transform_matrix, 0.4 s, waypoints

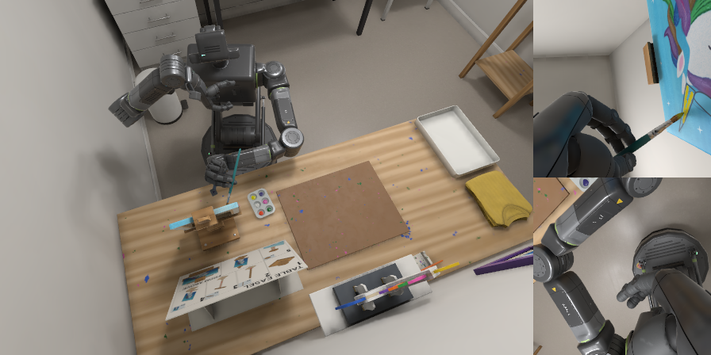R 353 70 357, -48 81 -32, 26 -22 -94, 72, tips 15 3 124, 24 90 126, 6 90 125, -10 41 66, -21 40 59. L 672 92 326, 48 75 45, -33 63 -70, 4, tips 15 -37 124, 24 -57 125, 6 -56 125, -10 -43 56, -22 -42 51. Base. Camera 1044 214 1145, -43 -1 -90, -2 100 -1
right matrix: 0.834 0.262 -0.485 0.353 0.541 -0.220 0.812 0.070 0.106 -0.940 -0.325 0.357; gripper: 0.072; thumb: 0.015 0.003 0.124; index: 0.024 0.090 0.126; middle: 0.006 0.090 0.125; ring: -0.010 0.041 0.066; little: -0.021 0.040 0.059
left matrix: 0.811 -0.330 0.482 0.672 -0.190 0.631 0.752 0.092 -0.553 -0.702 0.449 0.326; gripper: 0.004; thumb: 0.015 -0.037 0.124; index: 0.024 -0.057 0.125; middle: 0.006 -0.056 0.125; ring: -0.010 -0.043 0.056; little: -0.022 -0.042 0.051
base: 0.000 0.000 0.000

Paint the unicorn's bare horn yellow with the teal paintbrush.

right gripper: 0.073; thumb: 0.015 0.002 0.124; middle: 0.006 0.091 0.125
left matrix: 0.812 -0.330 0.481 0.668 -0.189 0.631 0.753 0.109 -0.552 -0.702 0.450 0.338; gripper: 0.000; thumb: 0.015 -0.046 0.122; index: 0.022 -0.052 0.123; middle: 0.006 -0.052 0.124; ring: -0.010 -0.042 0.056
